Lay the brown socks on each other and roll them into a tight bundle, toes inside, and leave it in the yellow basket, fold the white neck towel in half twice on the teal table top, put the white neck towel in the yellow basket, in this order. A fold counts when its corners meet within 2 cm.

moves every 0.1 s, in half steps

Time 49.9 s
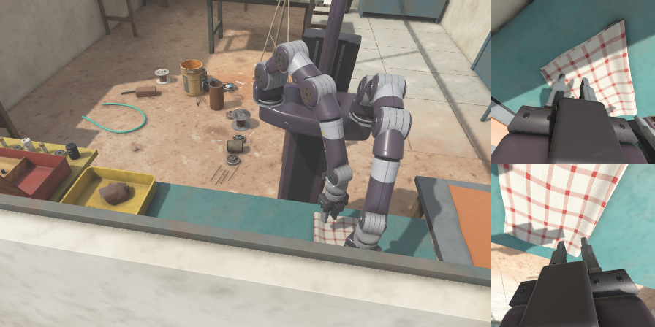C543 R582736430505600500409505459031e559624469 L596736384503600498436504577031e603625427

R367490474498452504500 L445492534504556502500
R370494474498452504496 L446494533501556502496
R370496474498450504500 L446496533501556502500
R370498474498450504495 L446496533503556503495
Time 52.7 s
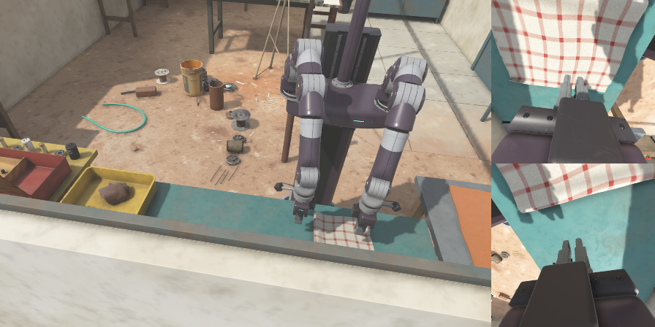C543 R559736429500600500480500402012e556625473 L612736418500600500520500598012e623621454

B463533521
B471527517
B480518511
B491508505
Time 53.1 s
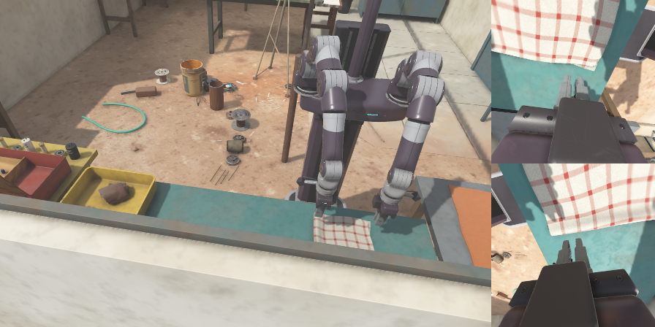C543 R577736436500600500484500401012e573626481 L630736428500600500516500599012e641622465

hold
hold
hold
R504496505498500501500
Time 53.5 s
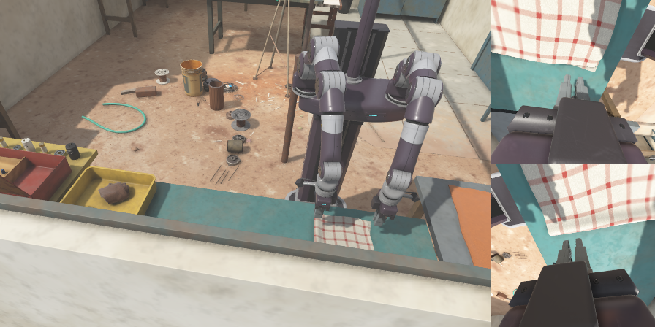C543 R576736435500600500484500401012e574626481 L629736427500600500516500599012e642622465

hold
hold
hold
hold
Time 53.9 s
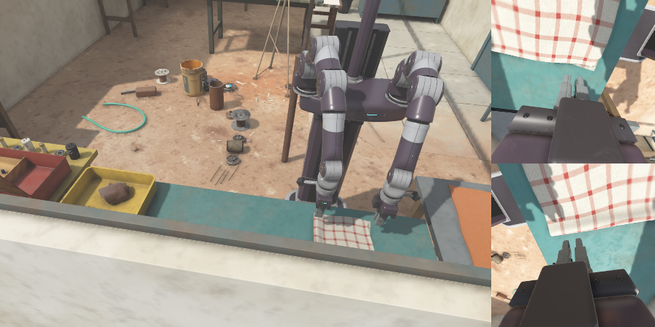C543 R576736436500600500484500401012e574626481 L630736427500600500516500599012e642621465

R501514502 L497514503
R503530503 L495530504
R504536502 L494536502
R504534502500502500500 L494534500
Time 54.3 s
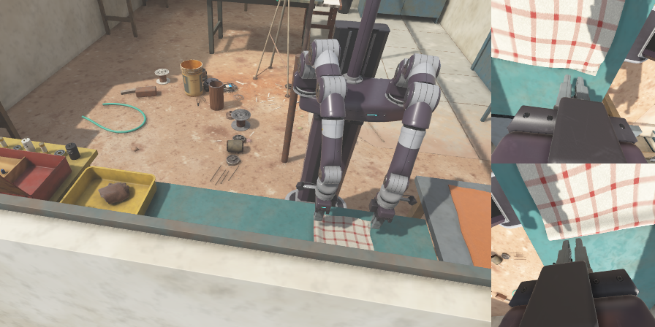C543 R577742436500600500484500401012e575630480 L628742427500600500516500599012e641626464

R503522503 L496520501
hold
L500498503
hold
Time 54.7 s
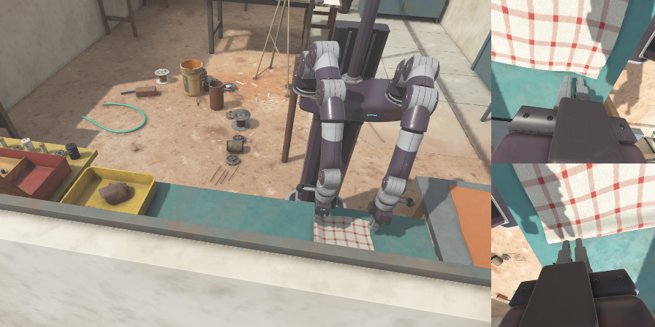C543 R577744436500600500484500401012e575633479 L628744427500600500516500599012e640629464

hold
hold
L491504529
L480510557
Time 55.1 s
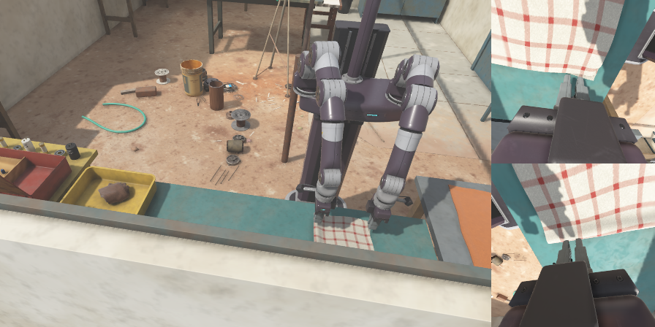C543 R577744436500600500484500401012e575633479 L627745431500600500516500599012e639628465

L478522563
L483534554500502500500
L498532531
L511524509
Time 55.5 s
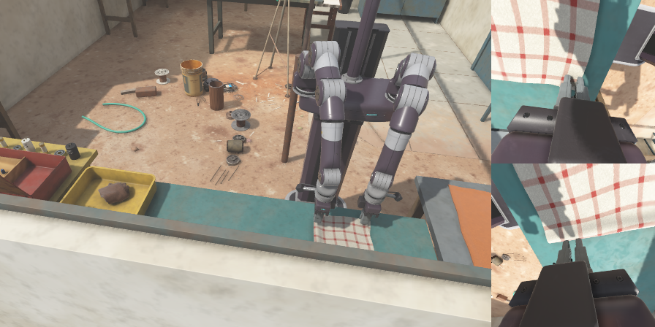C543 R577744436500600500484500401012e575633479 L624751440500600500516500599012e635630467

L516520500
L514520498
L508512501
hold
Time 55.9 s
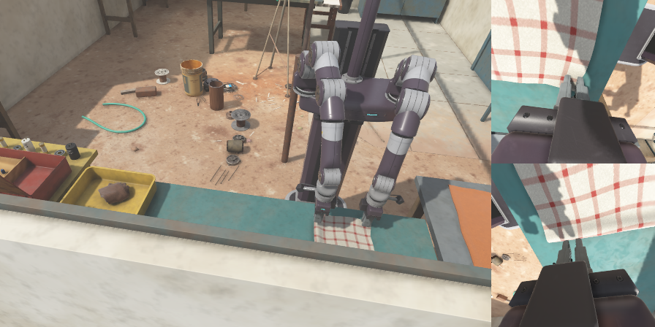C543 R577744436500600500484500401012e575633479 L626754439500600500516500599012e637633466

hold
hold
L503496503
L500484497
L491462468
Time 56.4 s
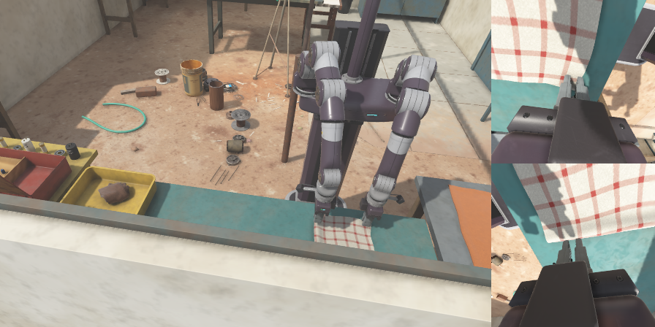C543 R577744436500600500484500401012e575633479 L626753439500600500516500599012e637632466

L483448443
L486462456
L496486483
hold
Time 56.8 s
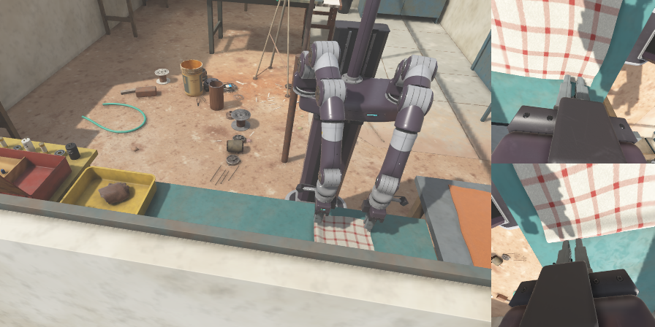C543 R577744436500600500484500401012e575633479 L624746431500600500516500599012e637630465

R500498503
R501500504
R503518516
R506534526 L500498503
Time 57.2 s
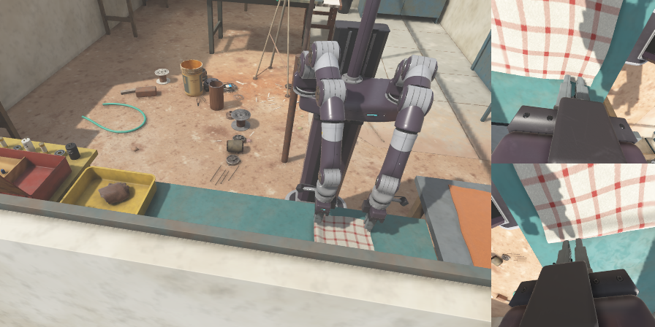C543 R577746437500600500484500401012e575633480 L624746431500600500516500599012e637630465

R505534522
R505524509
R507516502 L495502504
R510510499 L491506505
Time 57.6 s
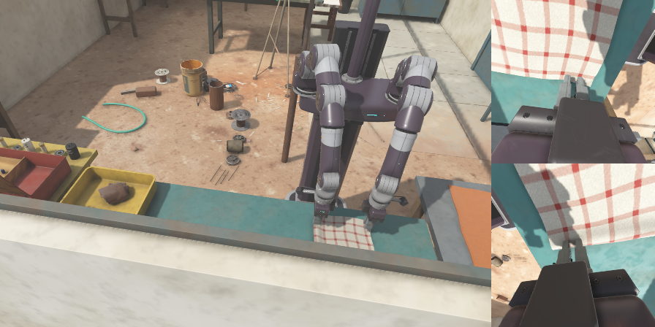C543 R578752440500600500484500401012e576638479 L624746431500600500516500599012e637630465

R512506498 L490506506
R513506500 L488504508
R511504501 L488506508
R508504501 L490506506
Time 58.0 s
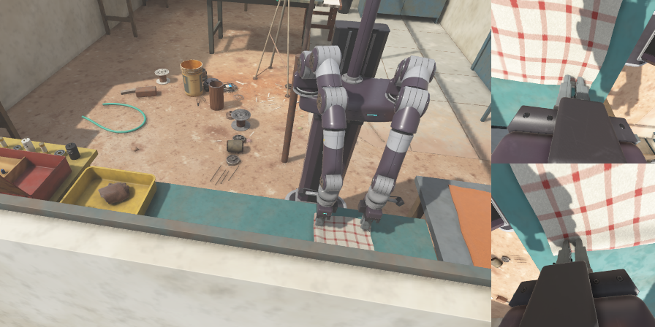C543 R581754439500600500484500401012e577639479 L621748432500600500517500599012e635631466

R504506502 L494502502
R501506502
R501506502
hold
